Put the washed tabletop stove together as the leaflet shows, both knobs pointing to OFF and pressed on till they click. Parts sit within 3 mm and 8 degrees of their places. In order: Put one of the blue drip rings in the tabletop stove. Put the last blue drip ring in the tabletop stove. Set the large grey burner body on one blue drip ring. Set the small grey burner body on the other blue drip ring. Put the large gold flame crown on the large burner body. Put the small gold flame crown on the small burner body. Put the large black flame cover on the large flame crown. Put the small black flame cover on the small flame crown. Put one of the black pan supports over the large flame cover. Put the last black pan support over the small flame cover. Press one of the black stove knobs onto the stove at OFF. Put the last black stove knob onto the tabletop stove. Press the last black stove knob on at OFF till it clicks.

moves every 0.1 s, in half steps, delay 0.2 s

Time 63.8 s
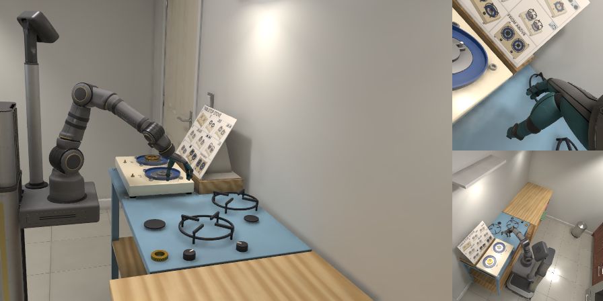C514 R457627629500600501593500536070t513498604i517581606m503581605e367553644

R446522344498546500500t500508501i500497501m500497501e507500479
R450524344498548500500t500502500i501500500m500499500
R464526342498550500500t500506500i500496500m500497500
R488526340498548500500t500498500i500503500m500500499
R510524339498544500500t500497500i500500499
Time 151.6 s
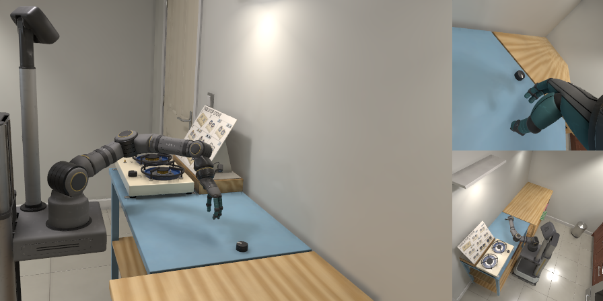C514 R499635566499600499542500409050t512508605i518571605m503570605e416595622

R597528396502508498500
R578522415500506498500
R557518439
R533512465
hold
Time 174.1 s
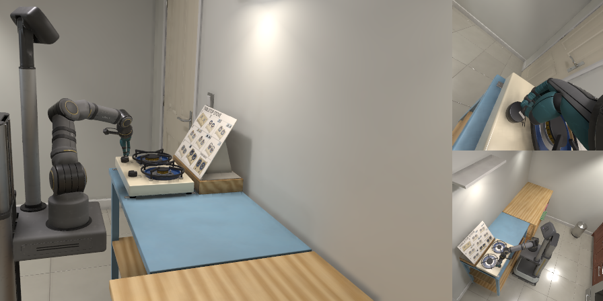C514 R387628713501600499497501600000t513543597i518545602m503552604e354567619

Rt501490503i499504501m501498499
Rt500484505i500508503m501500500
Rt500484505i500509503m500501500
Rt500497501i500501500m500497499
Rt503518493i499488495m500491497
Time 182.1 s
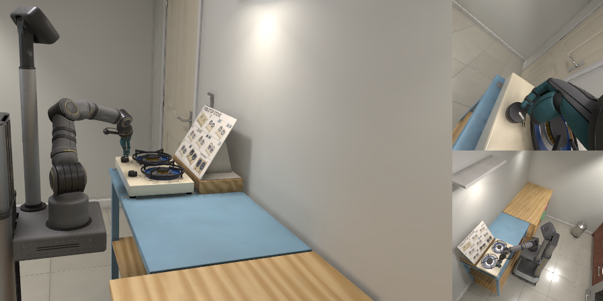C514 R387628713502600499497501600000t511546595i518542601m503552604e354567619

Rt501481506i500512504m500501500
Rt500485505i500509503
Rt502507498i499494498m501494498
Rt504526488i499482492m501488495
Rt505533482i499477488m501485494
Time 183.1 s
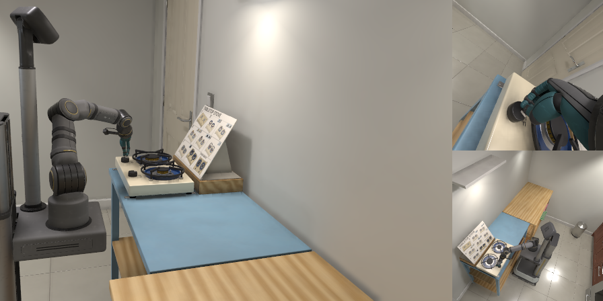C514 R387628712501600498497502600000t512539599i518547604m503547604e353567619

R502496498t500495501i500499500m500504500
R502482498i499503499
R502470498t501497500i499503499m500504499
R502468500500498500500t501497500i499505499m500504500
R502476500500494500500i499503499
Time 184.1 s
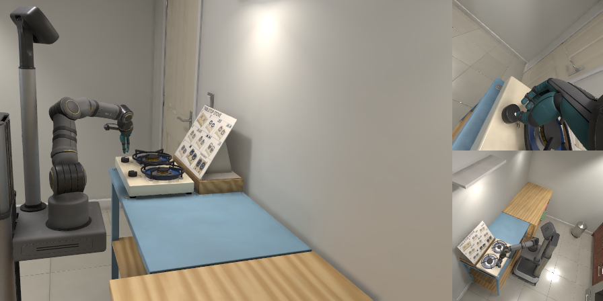C514 R387622712501600498487502599018t513524605i518555605m503554605e357565619

R502496498500464502500t500498500i500502500m500502500
R502500498500462502500t500494500i500506500m500506500
R502502498500460500500t500498500i500502500m500502500
R502504498500460500500t500494500i500506500m500506500e522518525
R504504497500460502500t500498500i500502500m500502500
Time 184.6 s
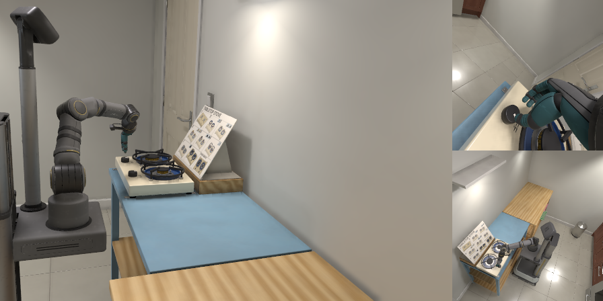C514 R387622712501600499462501592029t513519604i518561605m503561606e363566621

R502506498500460502500t500493500i500506500m500506500
R502506500500462502500t500498500i500501500m500501500
R502506500500464502500t500493500i500506500m500506500
R502506498500466502500t500498500i500502500m500501500
R502506498500466502500t500495500i500505500m500505500
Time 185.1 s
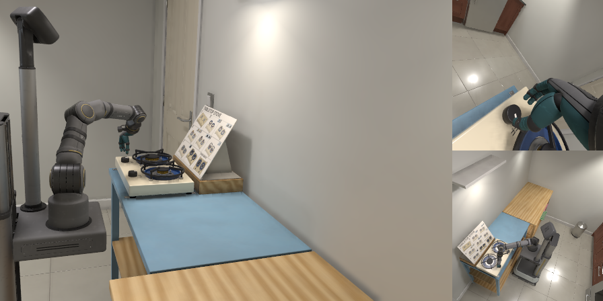C514 R387623712501600500437501578040t512513604i518566605m503566606e368570626

R502506498500468502500
hold
R502502498
R502500498500496500500
hold
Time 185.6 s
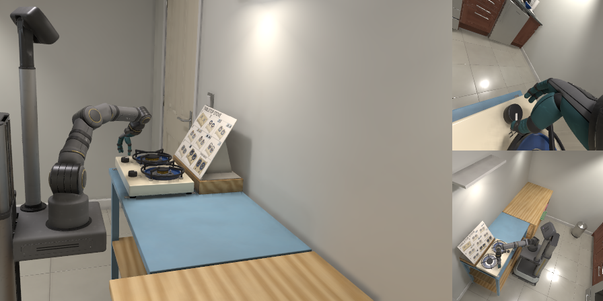C514 R387624712500600500422500563050t512508605i518571605m503571606e372574630

hold
hold
R500500498500518500500
R500504498500536500500
R500508498500556500500e457468470
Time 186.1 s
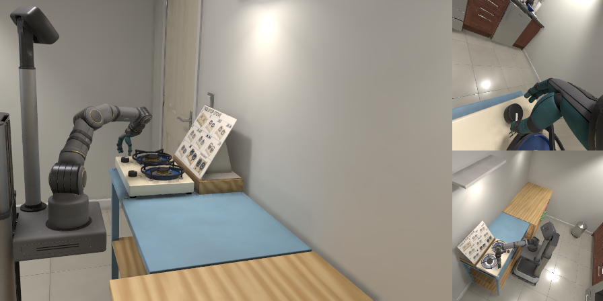C514 R387625712500600500422500562051t512508605i518571605m503571606e372574629

R502512498500564500500e450468467
R502516500502564500500e453474469
R502522500502556500500
R502526498500538500500
R502528498t500501500
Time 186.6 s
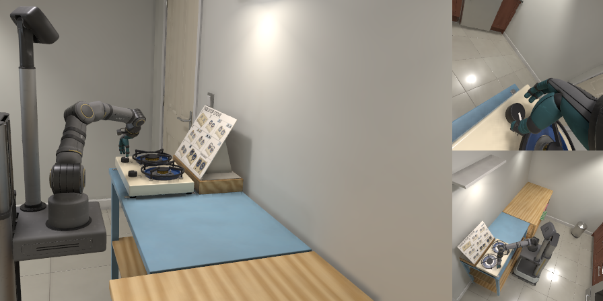C514 R387627712500600500452500588051t512508605i518571605m503571606e363568623

R502522498t501506500i500496500m500498500
Rt500503500i500498500
Rt500505500i500495500m500495500
Rt500504500i500495500m500494500
R502500500t500504500i500495500
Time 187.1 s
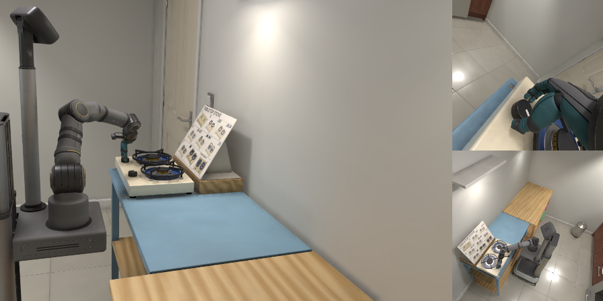C514 R387632712500600500463500593045t513511605i518569605m503570606e362568623

Rt500504500i500495500m500494500
Rt500504500i500495500m500494500
Rt500504500i500495500m500494500
Rt500507499i500495499m500497499
Rt502524493i499486496m500493497
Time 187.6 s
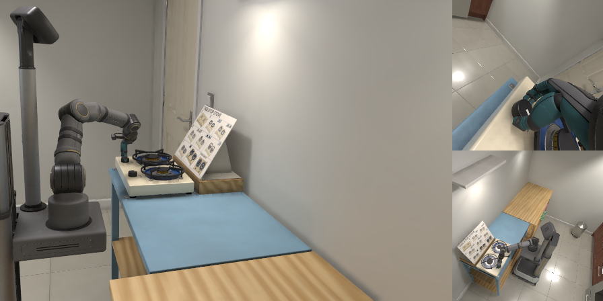C514 R387632712500600500463500593034t513515605i518562606m503562606e362568623

Rt504538485i499477492m501488495
Rt504540481i499475490m501486494
Rt504541481i499473489m501484494
Rt504540481
hold
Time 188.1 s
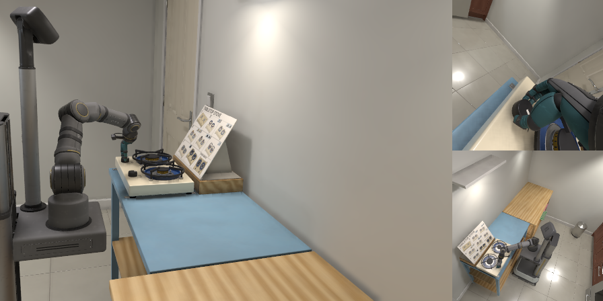C514 R387632712500600500463500593029t513518604i518560605m503560605e362568623

hold
R502498500502484500500
R502498498502466500500
R502498498500446500500
R502500498500438500500
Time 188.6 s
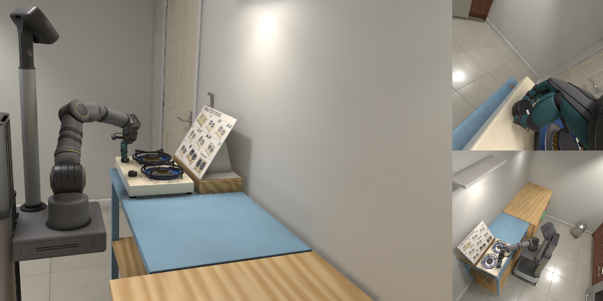C514 R387632712500600500459500591029t513518604i518559605m503560605e363568624

R504500499500438500500
R502500498500446502500e531534532
R502498498500464502500
hold
hold
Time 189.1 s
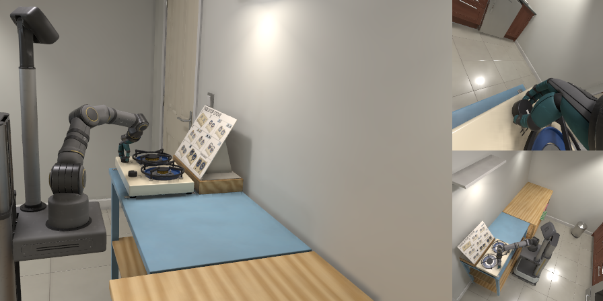C514 R387632712500600500426500568029t513518604i518559605m503560605e370574630

hold
Rt503535486i499478493m500487496
Rt502530489i499481495m500489497
R502500500500496500500
R502500500500488500500i499481494
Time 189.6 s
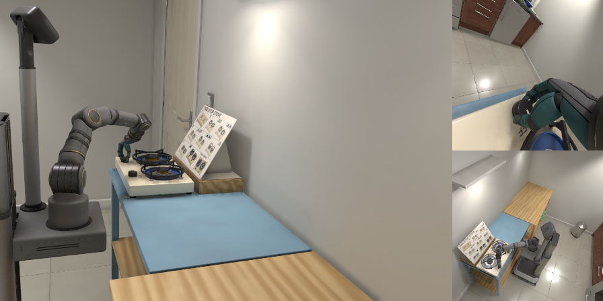C514 R387632712500600500423500564029t513518605i518560605m503560605e371575630

R502502500500484500500
R502508500t502532488i499479493m501488496
R502512500t502535485i500476491m501486495
R502518500t503539482i500474490m501485494
R502522500t503540481i499473489
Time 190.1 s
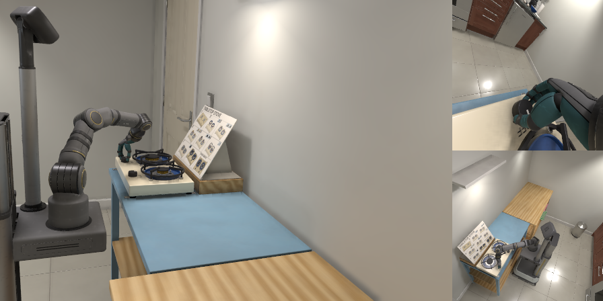C514 R387632712500600500419500558029t514518604i517560605m503560605e372576632

R502520500t502536484i496479492
R502522500500500500500t503537483
Rt504539481i496478491m502485495
R504516501t505539481i497477490
R504508501
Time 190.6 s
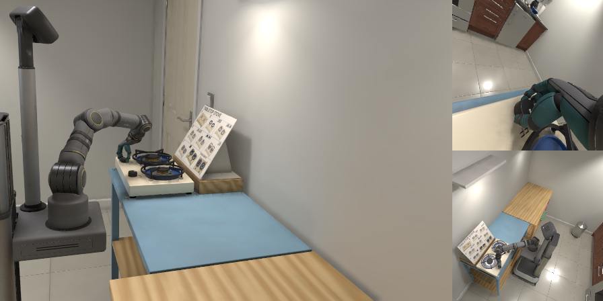C514 R387634712500600501418499558026t513519604i520556605m502559604e372576632

R502502500
R500494500i489483493m500484495
R500490500
R500484500i491481492
R503482504i494478491
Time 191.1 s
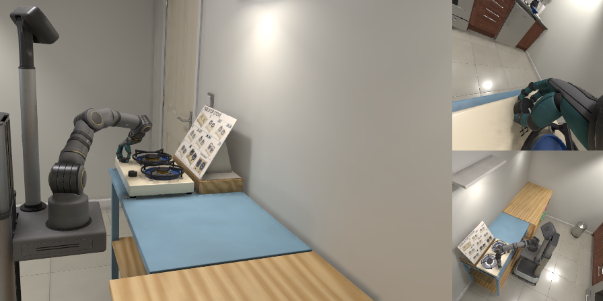C514 R387634711500600500419500558025t513520604i524555604m503560605e372576631

R503482504
hold
Rt500537482i503474489
hold
hold
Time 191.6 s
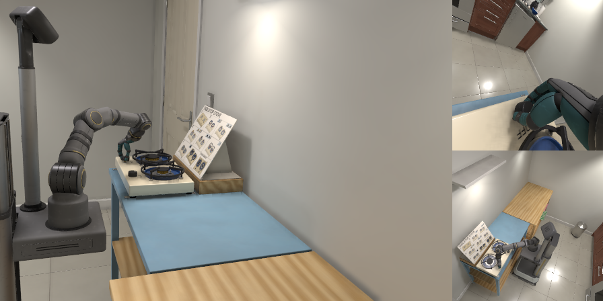C514 R386632712500600500418500558025t518521604i513557604m502559605e372576631

R506502499t497537482i500475489
R504504499t498529489i500481493m501489496
Rt499511498i498494499m500496499
Rt502500500i496502500m499499500
Rt502499500i499502500m500501500
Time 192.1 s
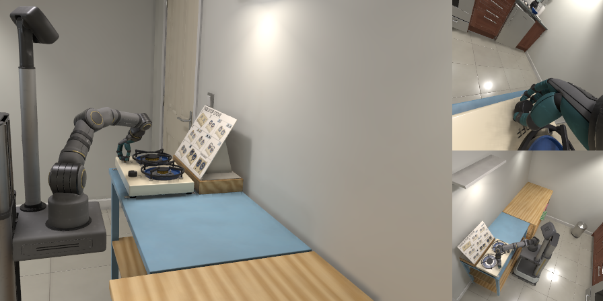C514 R387632712500600500419500558025t515520604i521556605m503560606e372576631

Rt501499500i499502500
Rt500499499i499502500m500502499
Rt499494499i499505500m500505499
Rt496488500i498512500m500511500
Ri499512500
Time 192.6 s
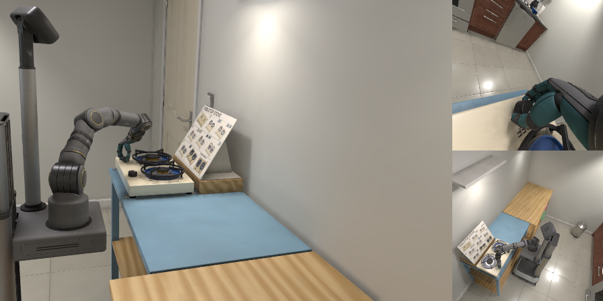C514 R387632712500600500419500558031t518517604i518560605m503562605e372576631

Rt496494501i500507500m501505500
hold
hold
R502500500500504500500t499501500
R502500500500520500500
R502498500500540500500
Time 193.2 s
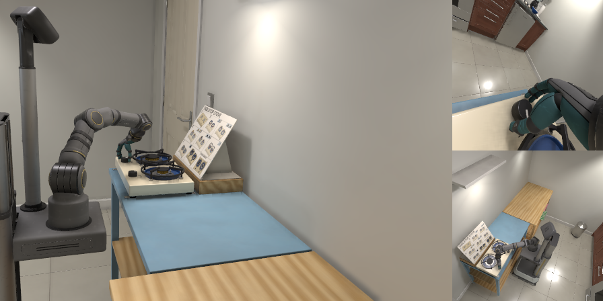C514 R387632712500600500419500558052t513506605i517572605m504572605e372576631

R502496500500552500500e464470473
R504498499500554500500
R504498499500538500500
hold
hold
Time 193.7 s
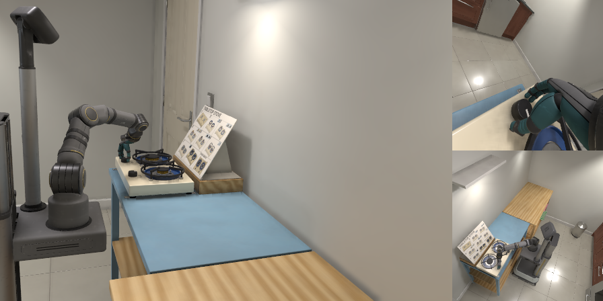C514 R387632712500600500439500579052t513507605i517572605m504572605e367571627

R502498500500502500500
hold
hold
Rt500505500i500495500m500495500
hold
Rt500505500i500495500m500495500
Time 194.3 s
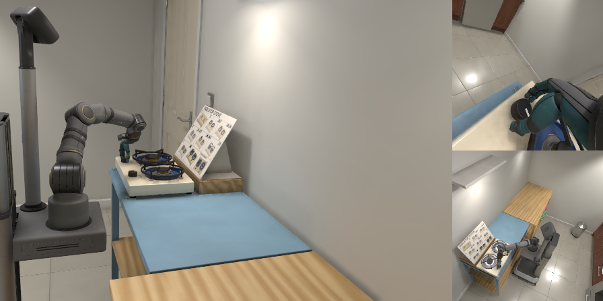C514 R387632712500600500443500582052t513507605i517572605m504572605e366570626

Rt500504500i500495500m500495500
Rt500504500i500495500m500495500
Rt500504500i500495500m500495500
Rt500504500i500495500m500495500
Rt500499500i501500500m500495500
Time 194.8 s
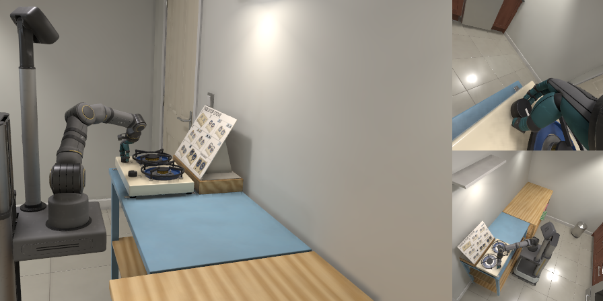C514 R387632712500600500443500582036t513514605i517563605m504563605e366570626

Rt499500500i500499500m500499500
R502500498t500507499i500496499m500499499
Rt501514497i500491498m500497498
Rt501512498
R502498498502490500500t501512498m500495499
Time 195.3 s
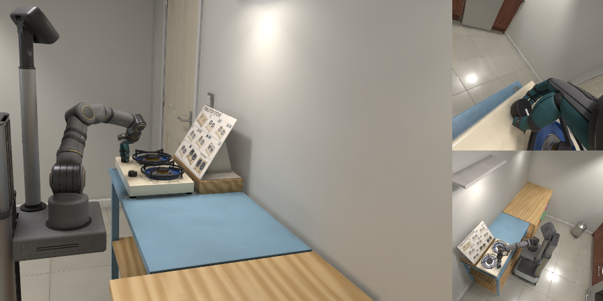C514 R387632712500600500443500582032t513516604i518561605m504561605e366570626

R500498498500474500500
R502498498500458500500t501512498i499491499
R502500500500452500500
R502500498500458502500t502513498
R502500498i500491498
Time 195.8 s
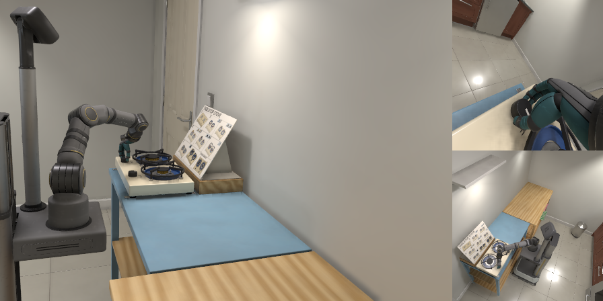C514 R387632712500600500429500570031t513516604i518561606m503560605e370573629

hold
Rt501514497
Ri499490498
Rt501515497m500495499
Rt501511498i500492498m500496499
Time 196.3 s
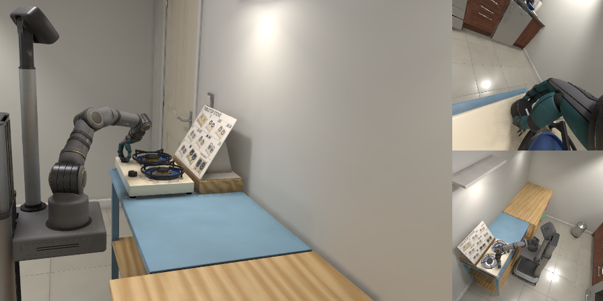C514 R387632712499600500421500562031t513516604i518561605m503560605e372575631

Rt500504500i500497500m500499500
Rt500499500i501500500m500501500
Rt500499500i500501500m500501500
Rt500498500i500502500m500502500
Rt500498500i500502500m500503500
Rt500495500i500506500m500506500
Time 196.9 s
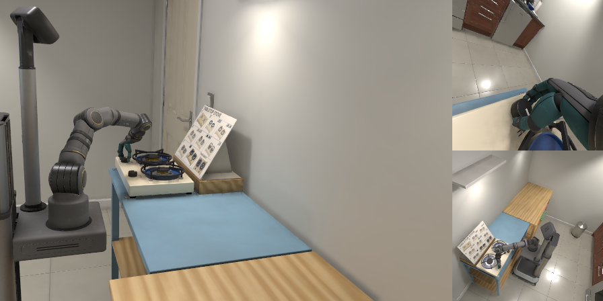C514 R387632712499600500421500562036t513514605i518563606m503562606e372575631

Rt500494500i500507500m500508500
hold
Rt500498500
hold
hold
R502496498
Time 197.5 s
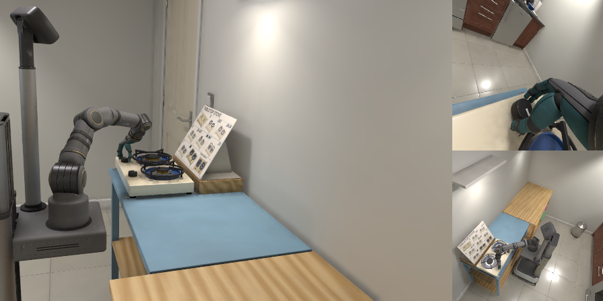C514 R387632712499600500421500562049t512508605i518570606m503570606e372575631

R502482498
R502468500
R502458500
R502460498
R502470498
Re494502501
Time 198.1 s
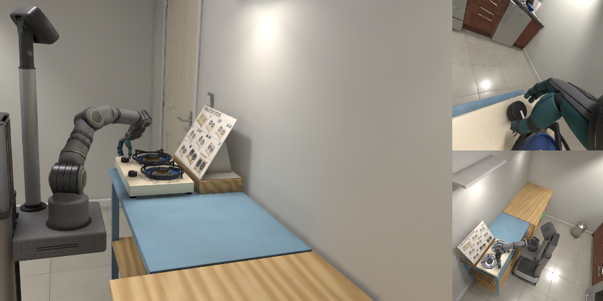C514 R387627712500600500421500562049t512508605i518570606m503570606e373574630

hold
hold
hold
hold
Rt504502500i500503500
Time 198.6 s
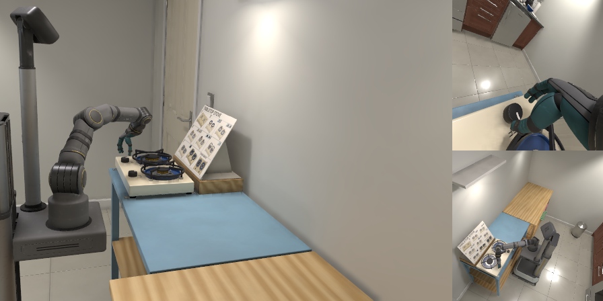C514 R387625712499600500421500562049t512508605i518570606m503570606e372574630

Rt526516499i501515498m500509501
Rt543535488i502531490m500528499
Rt541553473i504539482m500545490
Rt516560462i503530483m501545481
Rt493548467m501530482
Rt486527481i501508493
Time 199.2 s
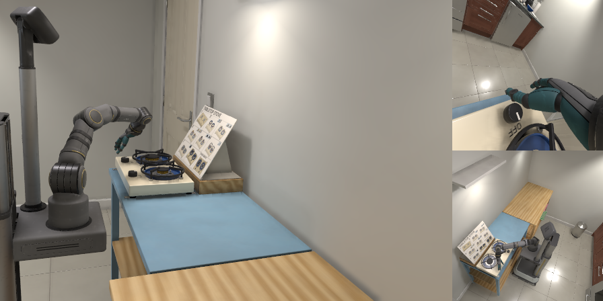C514 R387625712499600500421500562041t563559582i521610591m503614598e372574630

Rt494508493i500501499m500503497
Rt497496504i495483513m499481513
Rt494483510i492454523m499441516
Rt484471510i494433517m501417489
Rt474463502i498442505m502433464
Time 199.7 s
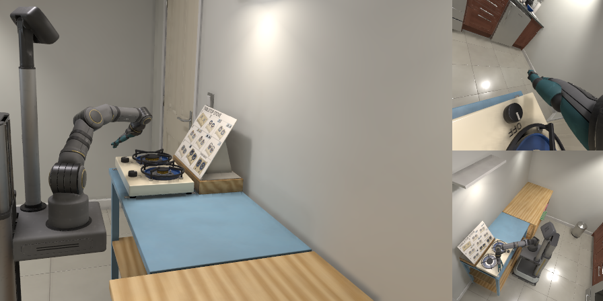C514 R387625712499600500421500562010t549579569i517599599m503603603e372574630

Rt476470495i500466498m503468463
Rt484481495
Rt491490497i500496499m500498494
Rt496496498m500500495
R504504497t498498498i500499500
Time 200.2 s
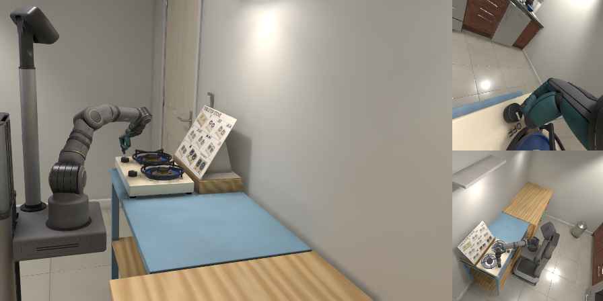C514 R387625712499600500421500562000t520540569i514543605m505537566e372574630

R508512497i500498500m500500498
R510518497
R508520497
R504518497
R502516498
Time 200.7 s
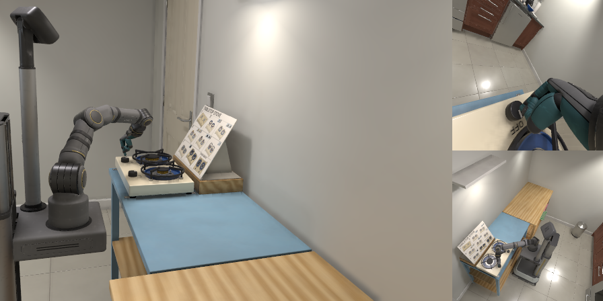C514 R388627712499600500421500562000t518538567i515540604m505537563e372575631

R500514498
R502516498i500499500
R502518498i500499500
hold
Ri499503501
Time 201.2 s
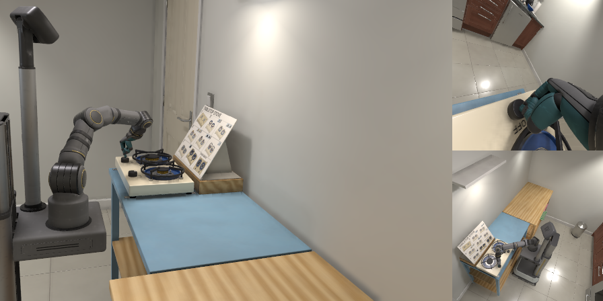C514 R388629712499600500421499562000t518538567i515537604m505537563e372575631

hold
hold
Ri499504501
hold
R502508498
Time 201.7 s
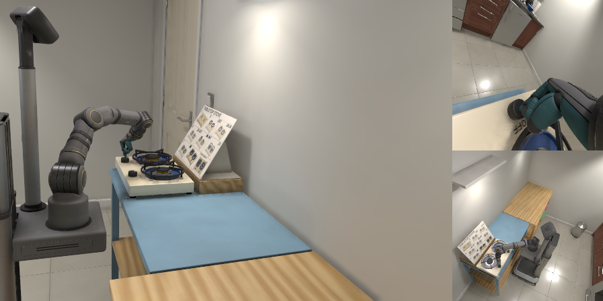C514 R388629712499600501421499562000t518537567i515538604m505537563e372575631

R502496498i499505502
R502478498i499506502
R502456498
R501426492i500502501
R502402484i500498499
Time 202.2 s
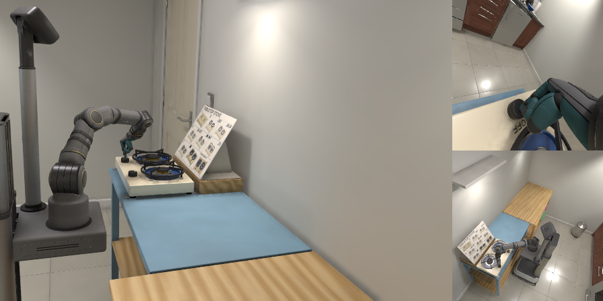C514 R388627712499600500421500562000t518537567i514542605m505537563e373575630

R498392462
R494398434e482444446
R490416408i500498500
R488436395
R490454398
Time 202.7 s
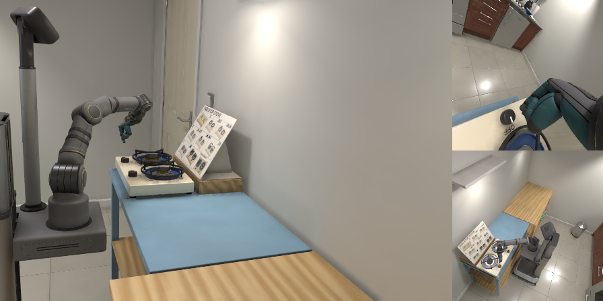C514 R387607703500600500421500562000t518537567i514540604m505537563e371565621

R493470416i500501500
R495482442
hold
R500496488
R501498496
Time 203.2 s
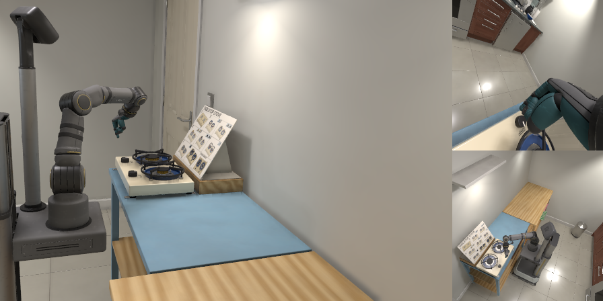C514 R385600687499600500421499562000t518537567i515540604m505537563e369555606

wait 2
Rt500500502i500502501
Rt499498515i499514503m500501509
Rt497484532i500531503m499512529
Rt496464534i502539500m498531539
Rt496456521i504535497m499548531
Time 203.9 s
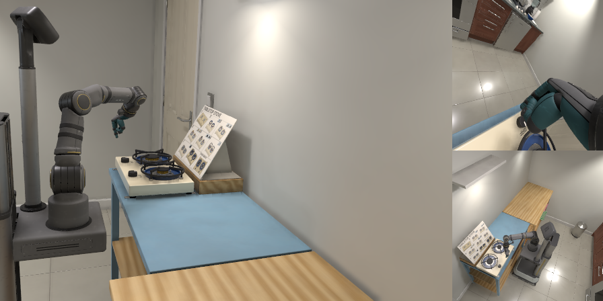C514 R385600687499600500421500562000t517535583i514555607m505537575e369555606

Rm500537514
Rt499483499m500522502
Rt500493498m500511499
Rt500497499
Rm500504500
